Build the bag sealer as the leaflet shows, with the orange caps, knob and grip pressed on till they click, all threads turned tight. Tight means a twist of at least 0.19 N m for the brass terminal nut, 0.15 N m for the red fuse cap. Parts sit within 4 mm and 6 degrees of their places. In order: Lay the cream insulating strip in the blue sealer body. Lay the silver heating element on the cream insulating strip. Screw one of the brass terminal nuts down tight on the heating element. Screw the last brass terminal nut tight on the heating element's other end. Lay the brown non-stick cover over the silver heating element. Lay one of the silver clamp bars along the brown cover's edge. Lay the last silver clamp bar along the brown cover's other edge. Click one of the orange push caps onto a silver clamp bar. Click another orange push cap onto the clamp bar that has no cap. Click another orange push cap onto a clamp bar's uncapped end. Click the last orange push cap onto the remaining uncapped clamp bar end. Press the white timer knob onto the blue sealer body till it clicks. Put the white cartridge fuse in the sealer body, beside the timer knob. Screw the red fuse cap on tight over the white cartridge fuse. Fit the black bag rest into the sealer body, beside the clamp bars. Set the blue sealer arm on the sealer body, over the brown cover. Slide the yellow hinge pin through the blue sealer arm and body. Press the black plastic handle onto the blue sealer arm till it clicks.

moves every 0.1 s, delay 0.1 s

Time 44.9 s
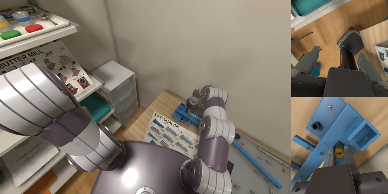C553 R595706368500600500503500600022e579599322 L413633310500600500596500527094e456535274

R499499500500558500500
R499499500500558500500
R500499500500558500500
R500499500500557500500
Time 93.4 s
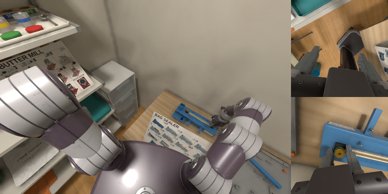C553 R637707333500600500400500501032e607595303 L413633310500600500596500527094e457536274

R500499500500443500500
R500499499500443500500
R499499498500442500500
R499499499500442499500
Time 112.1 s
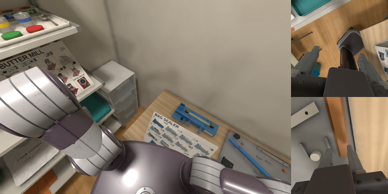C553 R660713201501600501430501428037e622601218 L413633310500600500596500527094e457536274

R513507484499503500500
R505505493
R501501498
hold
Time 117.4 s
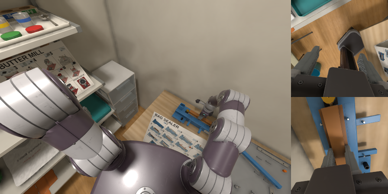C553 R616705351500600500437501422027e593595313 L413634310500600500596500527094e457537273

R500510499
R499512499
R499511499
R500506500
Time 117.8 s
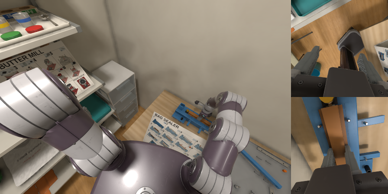C553 R616710350500600500437500422027e593599314 L413634310500600500596500527094e457537273

hold
hold
hold
hold
hold
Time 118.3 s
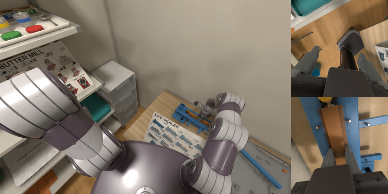C553 R616711350501600500437501422027e593599314 L413634310500600500596500527094e457537273

R500499498
hold
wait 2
R500500499500500500510
R500500499500500500508
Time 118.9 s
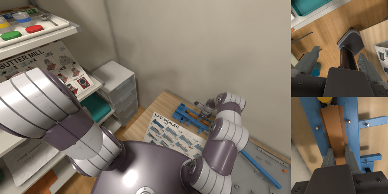C553 R616711350500600500437501422027e593599314 L413634310500600500596500527094e457537273

R499499499
hold
R500491499
R501477498
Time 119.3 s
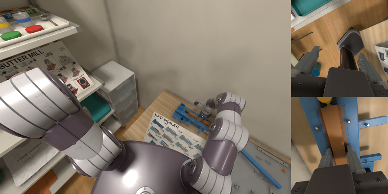C553 R616711350500600500437500422037e593598313 L413634310500600500596500527094e457537273

R509471488500501500500
R524477470498501500500
R535487456497501501465
R539496451497501501500
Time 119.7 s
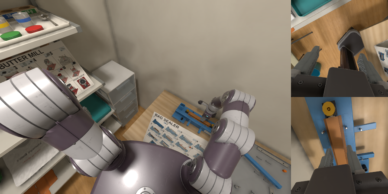C553 R623701342501600499436500423021e599589306 L413634310500600500596500527094e457537273

R540500450496501501500
R540501450495501502500
R540502449495501503500
R539502450495501503500
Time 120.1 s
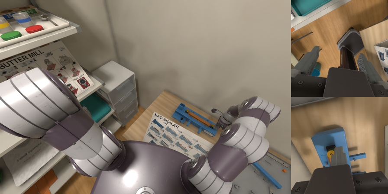C553 R640701320497600494435494424000e611590295 L413634310500600500596500527094e457537273

R540503449496502503500
R539505451497502502500
R537510452497501502500
R535515456498501502500
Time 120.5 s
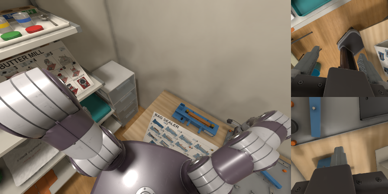C553 R657703299492599489434487426000e622597282 L413634310500600500596500527094e457537274

R527520466498501502500
R515522479
R506517491499500500500
R501507497
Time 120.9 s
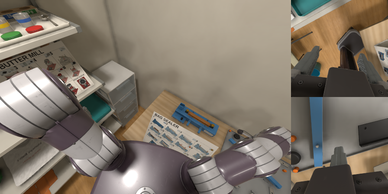C553 R667712287488599488434483427000e626609276 L413633310500600500596500527094e456537274

R499501499
hold
hold
B500498500
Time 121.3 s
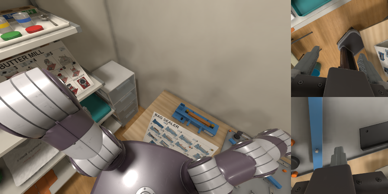C553 R668713286489599487434483427000e626610276 L413634310500600500596500527094e457537274

B499490500
B497480500
B496469500
B495460499
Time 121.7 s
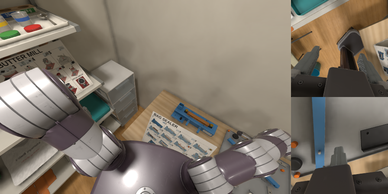C553 R669712286489599487433483427000e630610275 L414634310500600500596500527094e461537272

B493451499
B492445499
B492440499
B492437499
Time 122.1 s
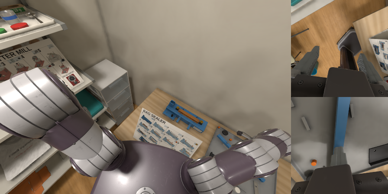C553 R668713286489599487434483427000e630610275 L413634310500600500596500527094e460537272

B492436499
B492437499
B492440499
B492444499
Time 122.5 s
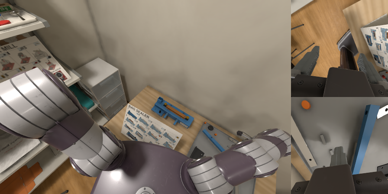C553 R667713286489599487434483427000e629610275 L413633310500600500596500527094e459537272

B493451499
B494458499
B496466500
B497477500
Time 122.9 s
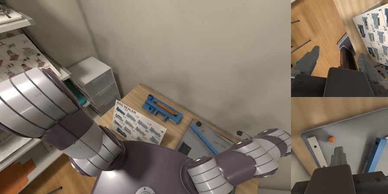C553 R667713287489599487434483427000e627609276 L412633310500600500596500527094e457537274

B498488500
hold
hold
hold
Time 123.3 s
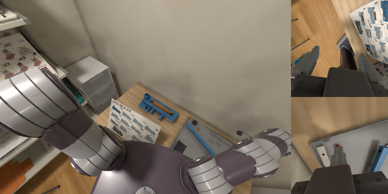C553 R667713287489599487434483427000e626609277 L412634310500600500596500527094e456537274

hold
hold
hold
hold
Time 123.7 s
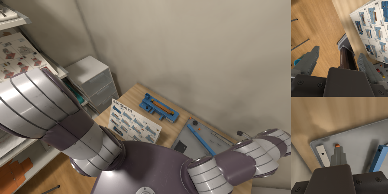C553 R667713286489599487434483427000e626610276 L413633310500600500596500527094e457537274

hold
R494503503
R491508506
R493506505
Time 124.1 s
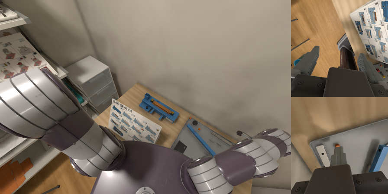C553 R666714287489599487434483427000e626611277 L413634310500600500596500527094e457537274

hold
R498499500
hold
R499501499
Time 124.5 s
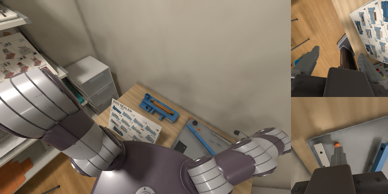C553 R665715288489599487434483427000e626611278 L413634310500600500596500527094e457537274

R500509500
R500516500
R500516500
R499510499
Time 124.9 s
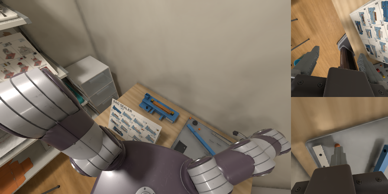C553 R665720288488598487434483427000e626617278 L413634310500600500596500527094e457537274

R498505499
hold
R495500496
R491500491
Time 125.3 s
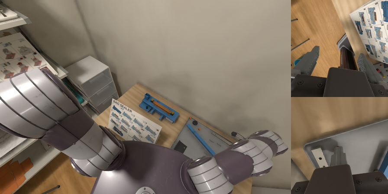C553 R665722288489599487433483427000e626617277 L413634310500600500596500527094e457537274

R489500489
R490500489
R494500493
R497500497
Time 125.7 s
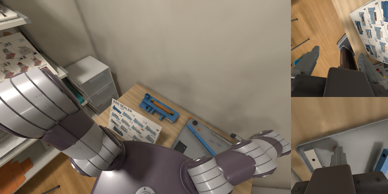C553 R662722284489599488434483427000e626613276 L413634310500600500596500527094e457537274

R499497499
R499492499
R500486499
R500482500
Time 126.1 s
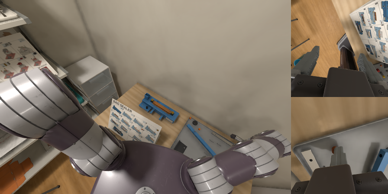C553 R661720284489599487434483427000e626610276 L413634310500600500596500527094e457537274

R499483500
R499486500
R499492500
hold
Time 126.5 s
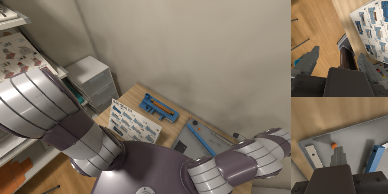C553 R661714284489599487434483427000e625605276 L413634310500600500596500527094e457537274

hold
R502498503502492501500
R504498507505484501500
R506498509507477501500
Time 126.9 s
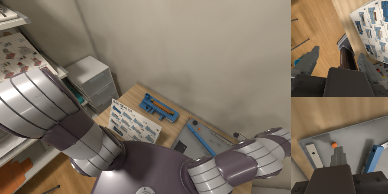C553 R662714285489599489440484422000e625606276 L413634310500600500596500527094e457537274

R507497510508473501500
R506497510508471501500
R505498509508470500500
R505498508509470499500
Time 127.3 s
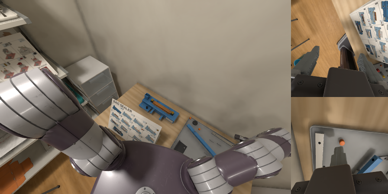C553 R665713289490599496477493403000e626606275 L413634310500600500596500527094e457537274

R505498508509470499540
R505498508508470498540
R504498508508470497540
R505498508508469497526
